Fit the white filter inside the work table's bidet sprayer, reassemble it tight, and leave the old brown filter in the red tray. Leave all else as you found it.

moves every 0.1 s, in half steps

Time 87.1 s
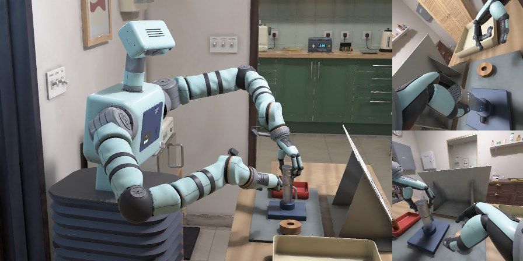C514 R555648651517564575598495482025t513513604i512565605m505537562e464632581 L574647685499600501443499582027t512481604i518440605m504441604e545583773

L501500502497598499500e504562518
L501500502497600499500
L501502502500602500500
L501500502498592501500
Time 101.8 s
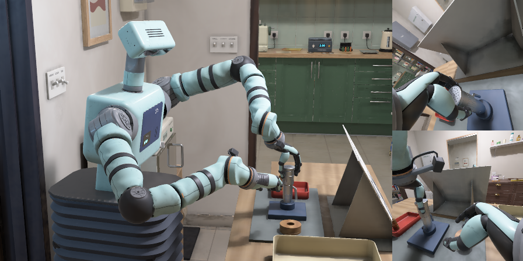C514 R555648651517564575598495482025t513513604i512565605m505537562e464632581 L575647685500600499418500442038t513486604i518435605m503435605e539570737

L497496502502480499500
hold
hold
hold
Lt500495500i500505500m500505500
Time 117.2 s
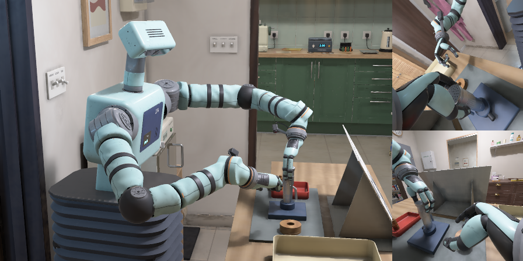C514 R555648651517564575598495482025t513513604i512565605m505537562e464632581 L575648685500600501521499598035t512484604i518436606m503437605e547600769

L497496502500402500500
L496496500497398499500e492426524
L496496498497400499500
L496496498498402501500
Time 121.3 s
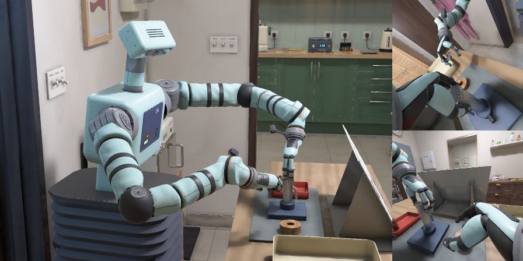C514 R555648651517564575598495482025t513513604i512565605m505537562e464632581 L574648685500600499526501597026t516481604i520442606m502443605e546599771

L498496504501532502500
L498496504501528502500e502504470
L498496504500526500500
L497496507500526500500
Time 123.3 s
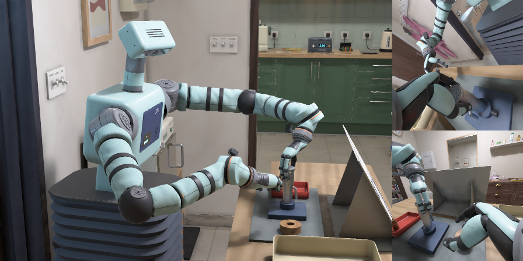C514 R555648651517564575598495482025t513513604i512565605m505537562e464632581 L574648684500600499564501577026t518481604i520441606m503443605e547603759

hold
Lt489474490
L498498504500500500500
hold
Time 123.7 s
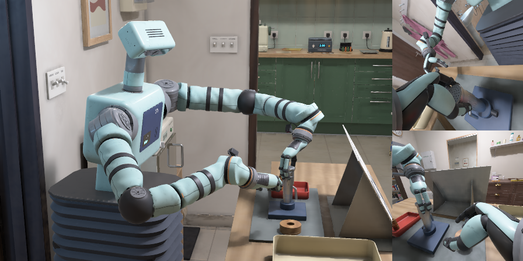C514 R555648651517564575598495482025t513513604i512565605m505537562e464632581 L574648684500600499563501578026t517481604i520441606m503443605e547603758

hold
hold
L499498503500500500500
Lt488473489
hold
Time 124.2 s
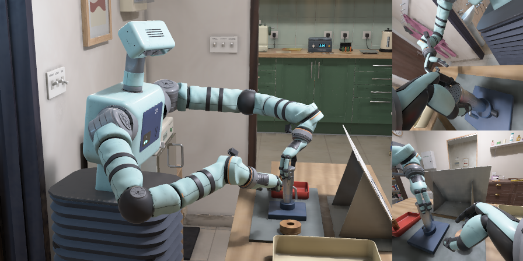C514 R555648651517564575598495482025t513513604i512565605m505537562e464632581 L574648684500600499562501578027t516481604i520441606m503443605e547603759

hold
Lt492474490i497523491
L498496504500504500500t494487497i498512497m501504499
L499496506503506501500t500501500i500499500m500499500
L499496506503506501500
Lt499502500i501499500m500498500
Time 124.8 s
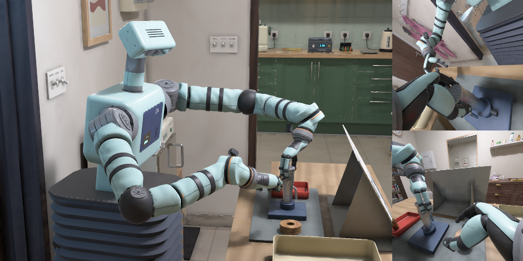C514 R555648651517564575598495482025t513513604i512565605m505537562e464632581 L575648684500600500564500577030t516483604i520438606m503441605e547603758

Lt500502500i500499500m500498500e499512491
Lt500503500i500498500m500497500
Lt499508500i499492499m501491499
L497498502500502500500t498512500i499486498m501484499
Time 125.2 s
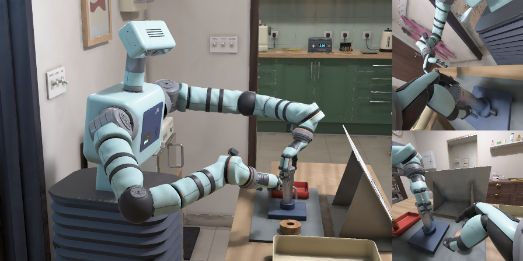C514 R555648651517564575598495482025t513513604i512565605m505537562e464632581 L575648685500600500564500576037t515486604i520435606m503437605e547604758

Lt498515500i498484499m501480499
L497494499500500500500t498512500m500486500
L497486502m500494500
L497478502i499499500
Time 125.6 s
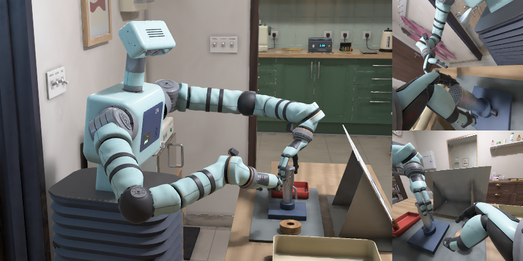C514 R555648651517564575598495482025t513513604i512565605m505537562e464632581 L575647685500600500565500576069t513501604i519419605m503419605e547604758

L497466502
L498452504
L500436507498498501500
L501428516497496502500e500484507
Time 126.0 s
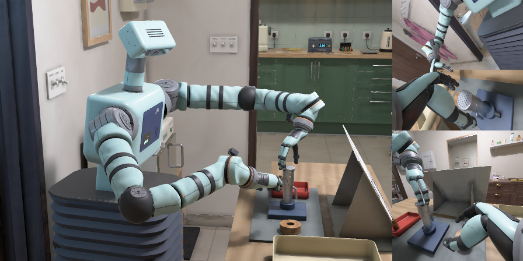C514 R555648651517564575598495482025t513513604i512565605m505537562e464632581 L575637685500600500564500576070t513502604i518419605m503419605e547599759

L503440543490490506500e499502540
L509458570481482512500e496510576
L511470585478478514500e489520587
L512476587478478514500e482530584
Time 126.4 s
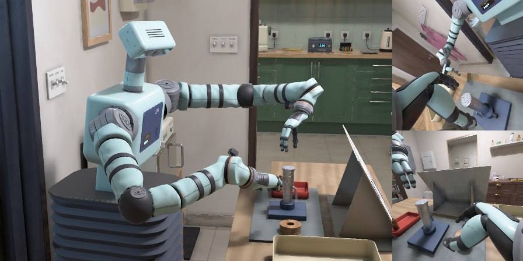C514 R555648651517564575598495482025t513513604i512565605m505537562e464632581 L576627697494599488555514583070t513502604i518419605m503419605e546600773

L511480585478478514500e478536578
L510480584478480514500e474540568
L510478584478480514500e471542559
L510482579480480513500e471542549
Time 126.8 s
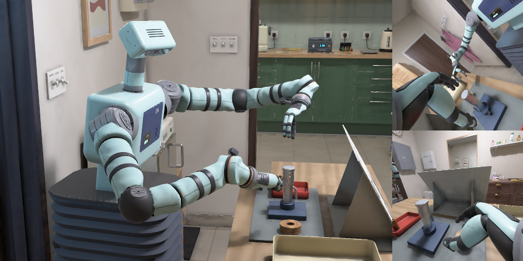C514 R555648652517564575598495482025t513513604i512565605m505537562e464632581 L579622715488594469538533586070t513502604i518419605m503419605e540608790

L507486564485484510500e478536533
L503490543490488506500
L501494521495494503500
hold
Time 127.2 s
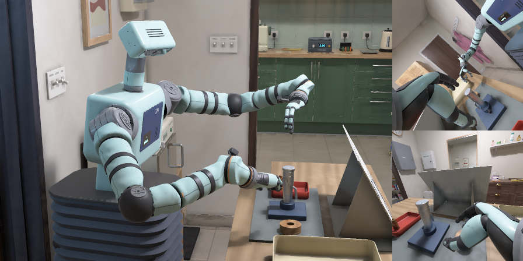C514 R555648652517564575598495482025t513513604i512565605m505537562e464632581 L580620725487591460528542586070t513502604i518419605m503419605e536613796

hold
hold
hold
hold
L497498499
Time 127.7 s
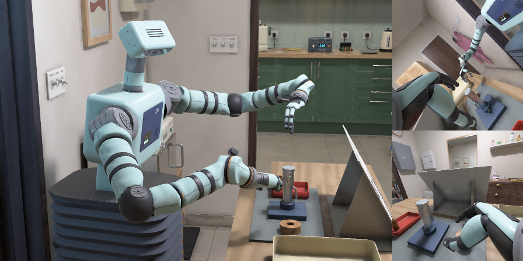C514 R555648652517564575598495482025t513513604i512565605m505537562e464632581 L580620725487591460528542586070t513502604i518419605m503419605e536613796

L496498498
hold
hold
hold
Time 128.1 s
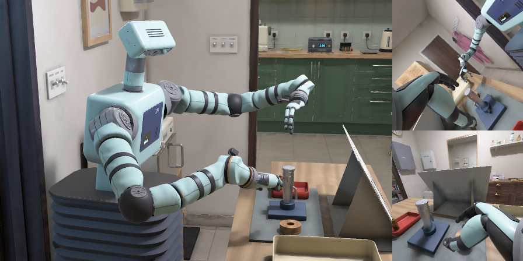C514 R555648652517564575598495482025t513513604i512565605m505537562e464632581 L580620725487591460528542586070t513502604i518419605m503419605e536613796

hold
hold
hold
hold
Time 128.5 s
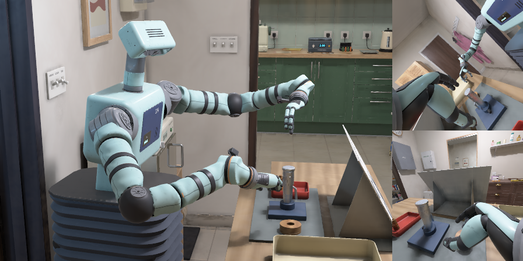C514 R555648652517564575598495482025t513513604i512565605m505537562e464632581 L580620725487591460528542586070t513502604i518419605m503419605e536613796

hold
hold
hold
hold
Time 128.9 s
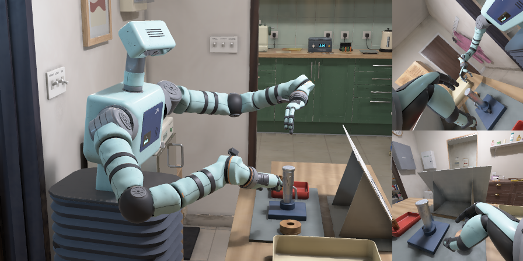C514 R555648652517564575598495482025t513513604i512565605m505537562e464632581 L580620725487591460528542586070t513502604i518419605m503419605e536613796

done
